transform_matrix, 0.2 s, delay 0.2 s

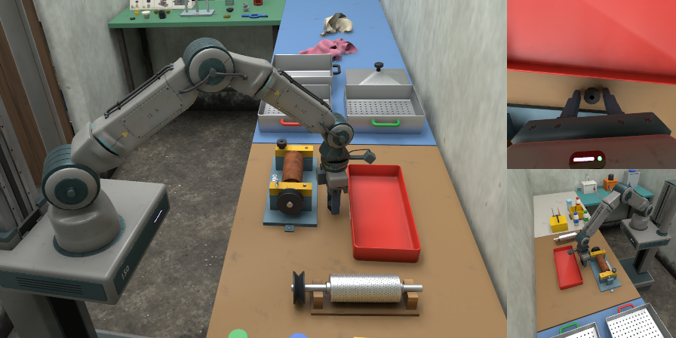R 612 272 868, 1 0 -100, 26 -96 0, 42. Camera 646 -730 1647, -20 81 -55, 98 20 -5
matrix: 0.964 0.265 0.013 0.612 0.265 -0.964 -0.001 0.272 0.012 0.004 -1.000 0.868; gripper: 0.042

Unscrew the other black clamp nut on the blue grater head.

matrix: 0.979 0.202 0.013 0.611 0.202 -0.979 -0.002 0.272 0.012 0.005 -1.000 0.897
